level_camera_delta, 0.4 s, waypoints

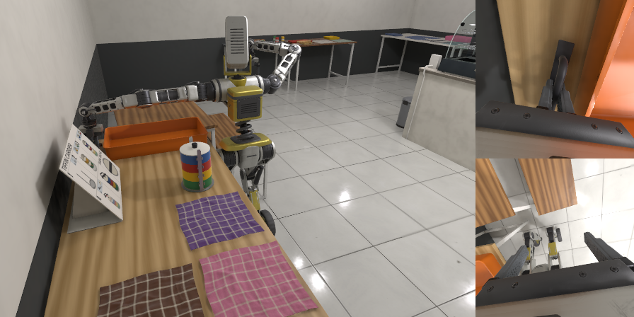R 76 488 2065, 0 100 0, 93 0 37, 110. L -766 716 1457, 0 100 0, 98 0 20, 11. Base. Camera 760, 0 48 88, 100 0 0

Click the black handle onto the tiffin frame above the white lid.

R500500500 L507410509500500500489 B500500500
